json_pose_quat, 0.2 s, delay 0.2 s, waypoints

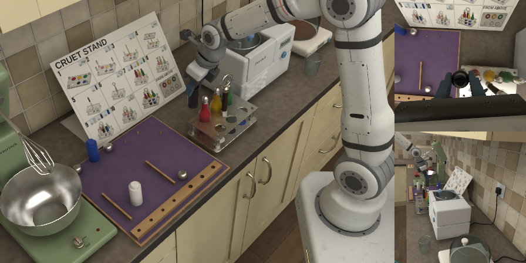R 464 -334 215, 29 -18 -94, -55 -84 0, 33. Base. Camera 449 650 1011, 0 -71 -70, -100 -1 1
{"arm": {"position": [0.464, -0.334, 0.215], "rotation": [0.048, 0.944, -0.282, 0.166], "gripper": 0.033}, "base": [0.000, 0.000, 0.000]}

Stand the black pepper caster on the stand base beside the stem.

{"arm": {"position": [0.354, -0.325, 0.195], "rotation": [0.038, 0.961, -0.216, 0.168], "gripper": 0.026}, "base": [-0.001, 0.000, 0.000]}
